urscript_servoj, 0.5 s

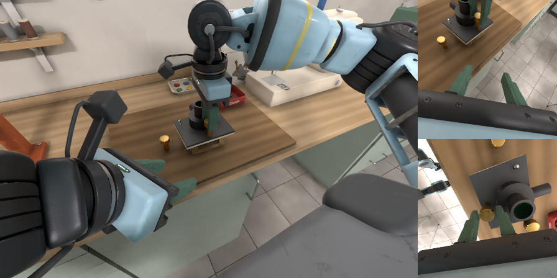R joints 129 43 -87 103 -79 98 -20, 495 -207 1027, 0 0 -100, 99 -16 0, 33. L joints 101 16 -60 136 -121 88 46, 361 -67 1062, 36 -64 -68, -88 -48 -1, 56. Torso joints 400. Base. Head -29 45. Camera 188 -39 1307, 63 -34 -70, -48 -88 0
servoj([2.2444, 0.7551, -1.5194, 1.8044, -1.3851, 1.7155, -0.3430]) # right
rq_move(179) # right
servoj([1.7636, 0.2777, -1.0538, 2.3664, -2.1084, 1.5405, 0.8106]) # left
rq_move(125) # left
set_torso([0.400])
set_base([0.000, 0.000, 0.0000])
set_head([-0.4977, 0.7790])

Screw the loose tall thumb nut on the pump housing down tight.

servoj([2.1869, 0.7516, -1.4625, 1.8022, -1.4145, 1.7476, -1.4448]) # right
servoj([1.7514, 0.2825, -1.0618, 2.3674, -2.1173, 1.5333, 0.8078]) # left
set_torso([0.403])
